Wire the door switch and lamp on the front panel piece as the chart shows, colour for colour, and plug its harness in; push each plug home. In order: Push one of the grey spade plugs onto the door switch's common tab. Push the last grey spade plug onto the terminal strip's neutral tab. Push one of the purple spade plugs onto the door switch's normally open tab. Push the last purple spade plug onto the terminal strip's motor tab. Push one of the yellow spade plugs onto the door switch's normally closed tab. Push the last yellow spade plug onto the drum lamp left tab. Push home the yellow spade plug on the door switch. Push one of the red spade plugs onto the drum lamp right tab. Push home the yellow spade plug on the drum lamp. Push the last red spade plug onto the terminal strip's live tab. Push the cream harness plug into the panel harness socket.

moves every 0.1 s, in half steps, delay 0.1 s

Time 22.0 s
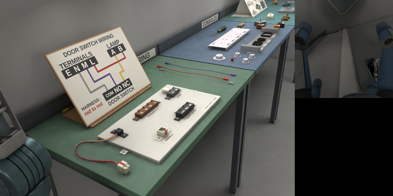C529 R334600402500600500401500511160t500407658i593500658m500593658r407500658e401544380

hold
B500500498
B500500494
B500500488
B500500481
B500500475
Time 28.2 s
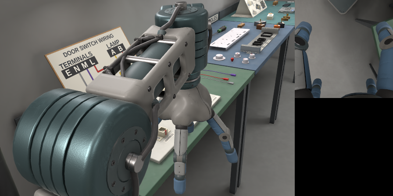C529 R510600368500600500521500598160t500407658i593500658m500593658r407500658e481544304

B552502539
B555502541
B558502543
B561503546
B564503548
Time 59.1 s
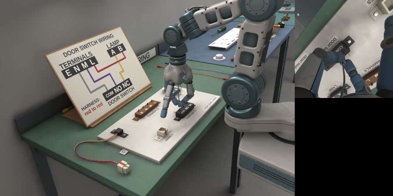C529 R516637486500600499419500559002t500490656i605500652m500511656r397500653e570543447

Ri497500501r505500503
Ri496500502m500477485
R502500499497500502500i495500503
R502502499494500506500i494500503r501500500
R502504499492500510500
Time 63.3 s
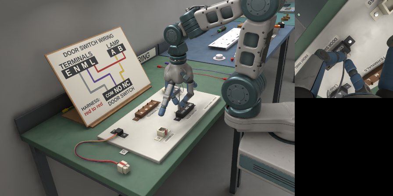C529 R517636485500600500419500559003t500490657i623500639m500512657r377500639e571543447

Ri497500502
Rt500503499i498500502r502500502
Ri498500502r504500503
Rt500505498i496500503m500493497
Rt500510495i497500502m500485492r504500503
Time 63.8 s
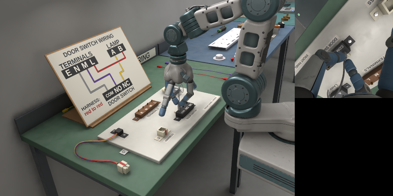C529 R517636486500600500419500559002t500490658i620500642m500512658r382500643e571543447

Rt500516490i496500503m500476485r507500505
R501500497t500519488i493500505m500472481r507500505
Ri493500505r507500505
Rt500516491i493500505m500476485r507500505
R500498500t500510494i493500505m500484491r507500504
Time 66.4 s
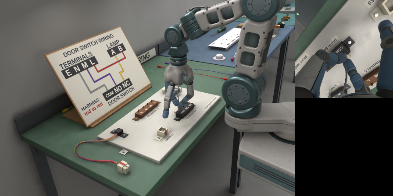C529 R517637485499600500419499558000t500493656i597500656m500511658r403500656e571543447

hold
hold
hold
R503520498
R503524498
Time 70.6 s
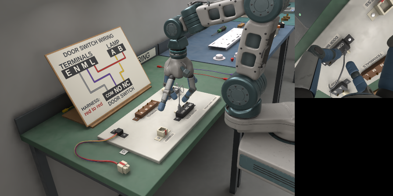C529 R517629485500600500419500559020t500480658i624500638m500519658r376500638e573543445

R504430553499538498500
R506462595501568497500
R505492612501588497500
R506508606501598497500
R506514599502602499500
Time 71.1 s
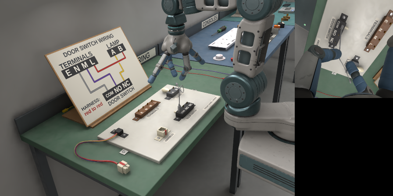C529 R518614501501600500452501588020t500480658i624500638m500519658r376500638e568542451

R507514596502604499500
R507512592502602499500
R506512590502602499500
R506512590502602499500
R507512592500602500500
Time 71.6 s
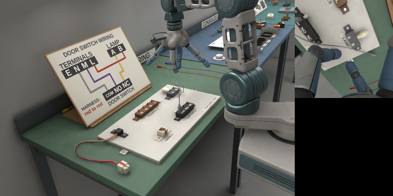C529 R519618529503600498552500586020t500480658i624500638m500519658r376500638e556545472

R505512593500602500500
R507516592500600500500
R505536586500590500500
R506558571500572500500
R503574543501542502500
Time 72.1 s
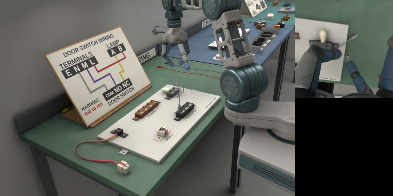C529 R521622551501600496598500521020t500480658i624500638m500519658r376500638e553551490

R501576513501516502500
R499568498
R499554498
R499538498
R501522497
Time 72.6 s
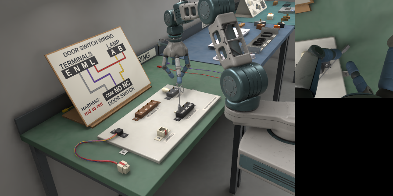C529 R521640556500600495600500501020t500480658i624500638m500519658r376500638e551556497

R501510497
R500504500
hold
hold
R501506502
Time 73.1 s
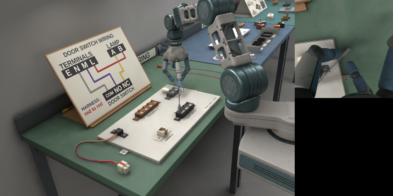C529 R521644556500600495600500502020t500480658i624500638m500519658r376500638e550556497

R504514502
R505524501500502500500
R504528500
R502524499
R500516500
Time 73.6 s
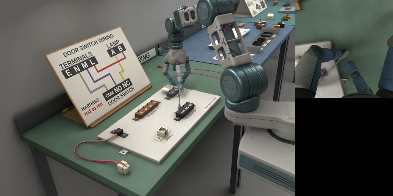C529 R522648556500600495600500501020t500480658i624500638m500519658r376500638e550557498

R500508500
hold
hold
R497500499t500506500m500495500
R496500500
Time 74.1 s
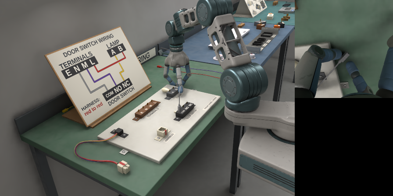C529 R522650556500600496600500501020t500480658i624500638m500519658r376500638e550558499

R496500500t500506500m500494500
Rt500506500m500494500
Rt500506500m500494500
Rt500506500m500494500
R500500500t500502498i499500501m500497498r501500501
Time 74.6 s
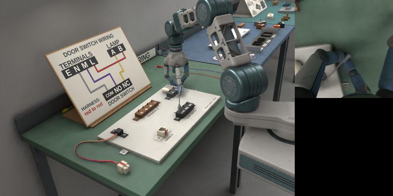C529 R521650556500600496600500501005t500489659i624500638m500513659r376500638e550558499

Ri498500502r503500503
Rm500497497r504500503
Ri498500502r502500502
R500498500r502500501
R500492500r502500502
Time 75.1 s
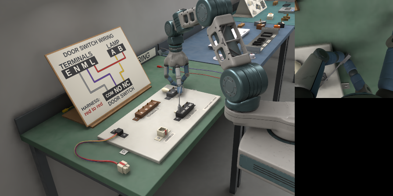C529 R521650556500600496600500501005t500488657i622500640m500513658r379500641e550558499

R499484498
R498470497500496500500
R493460492500490500500
R485458479502476499500i499500501r498500498
R477460465502460499500
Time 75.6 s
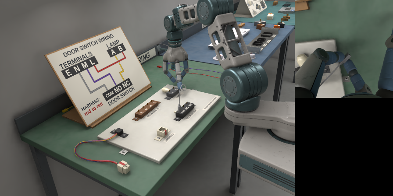C529 R520643555500600496600500506005t500489657i621500641m500513658r381500643e550556497

R468466451500446500500e489486455
R465474446500440500500r502500501
R463482443501436502500
R464488445501436502500
R464492445500436500500
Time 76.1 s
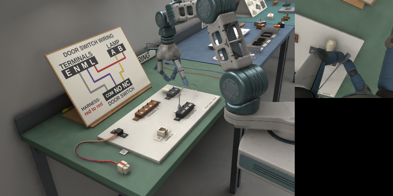C529 R512636542501600498583501556005t500489657i621500641m500513658r382500643e548552486

R463496443500436500500
R463498443501436502500
R464496445501436502500
R462496446501436502500
R464498445500438500500
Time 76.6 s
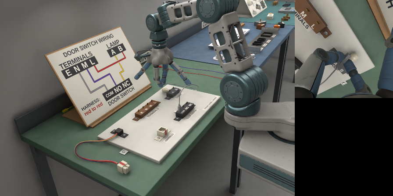C529 R502635527501600500537500593005t500489657i621500641m500513658r382500643e547549476

R465500446498438501500
R467504450498436501500
R470510455499440503500
R474514462499446503500
R479514469500454500500
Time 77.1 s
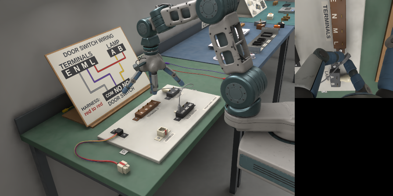C529 R493636513500600500481500598005t500489657i621500641m500513658r382500643e545548470

R483512475500464500500
R490508483500476500500
R494504490500484500500
hold
hold
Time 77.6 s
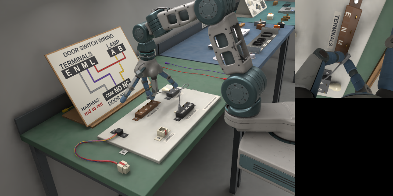C529 R490639508500600500456500590005t500489657i621500641m500513658r382500643e544548468

hold
R499508498
R496516498
R496516498
R499512498500498500500
R500508500
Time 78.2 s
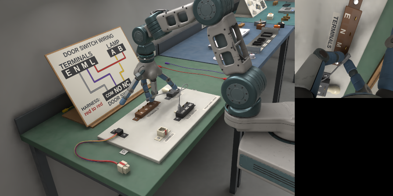C529 R489641508500600500457500590005t500489657i621500641m500513658r382500643e543548469

R500508500
hold
hold
hold
hold
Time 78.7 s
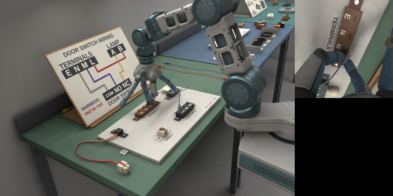C529 R489642508500600500456500590004t500489657i621500641m500512658r382500643e542549469

R502492499t500503499m500496498r501500501
R501484497501498497500i498500501m500495498r502500502
R495482491505484492500i498500502
R488488484508468486500i497500502r504500503
R484494477513456483500i495500504
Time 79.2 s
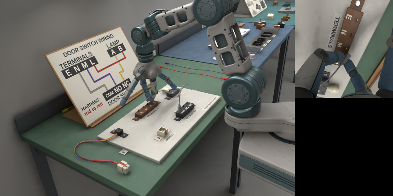C529 R489640507502600501452500587004t500489657i619500642m500513658r383500644e542548468

R483498473515454482500i496500503r503500502
R487500475514460484500i496500503
R489502481513466487500
R493502488509476492500
R495500491507486496500
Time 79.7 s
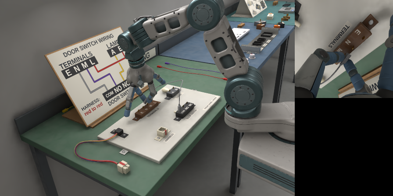C529 R485639502513598516423500564004t500489657i614500646m500512658r387500647e536550461

R498500497503494498500
hold
hold
hold
R499500498
R497502495
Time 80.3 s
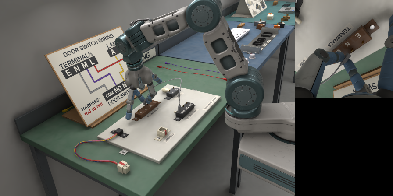C529 R484639501514597519419500559004t500489657i614500647m500512658r387500647e535550460

R495504491
R496504493
R496500493497500502500
R496496493491500505500
R496496493489500509500
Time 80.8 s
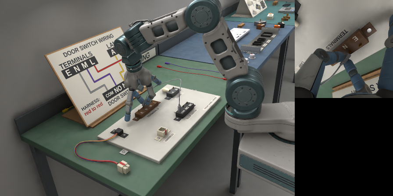C529 R483640499514597518419500559004t500489657i614500647m500512658r387500647e534550459

R496496493489500509500
R496498493488500507500
R496498493488500507500
R496500493489500509500
R496502493487500510500
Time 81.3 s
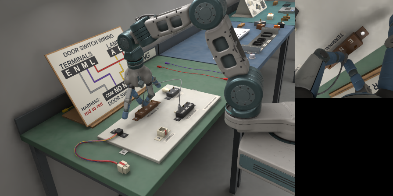C529 R482639497507599509419500559004t500489657i614500647m500512658r387500647e538549462

R496504493486500508500
R496506498488500507500
R499504498
hold
hold
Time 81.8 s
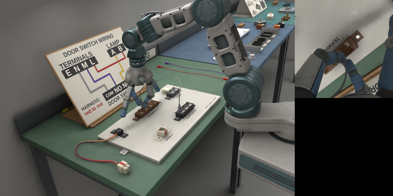C529 R481640495500600500419500559004t500489657i614500647m500512658r387500647e540548465

hold
hold
Rt500507496m500489494
Rt500513493i497500502m500480488r503500502
R500498500t500517489i494500504m500473482r506500504
R498494501t500517490i493500505r507500505
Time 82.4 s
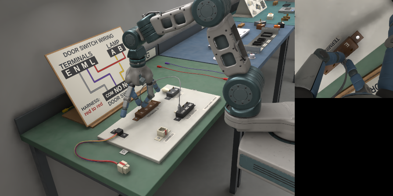C529 R481640495500600500419500559003t500490657i613500647m500512657r387500647e541548465

R500490507i493500505r507500504
R503490512i494500504r507500504
R503494510i497500501r507500504
Ri500500499r507500504
Ri499500500
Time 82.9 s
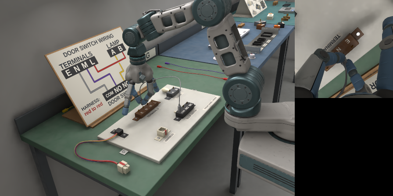C529 R481638497500600500419500559002t500491656i604500653m500512657r398500654e541548465

Ri495500502
Ri493500503
R502500499498500504500
R503502501495500508500
R504504500495500510500e513498499
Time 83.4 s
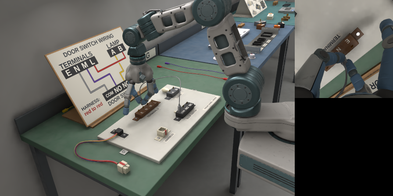C529 R481638497499600499419500559002t500491656i599500655m500512657r402500656e541548465

R504504500493500511500
R504504495492500510500
R503502501495500508500
R500504500498500504500
R500508500
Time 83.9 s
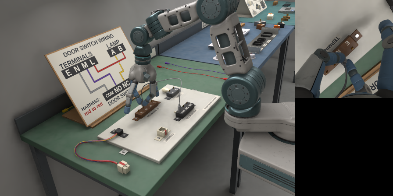C529 R482639496491599494419496559002t500491656i598500655m500512657r402500656e545547466

R501516502
R503518501
R502516499
hold
hold
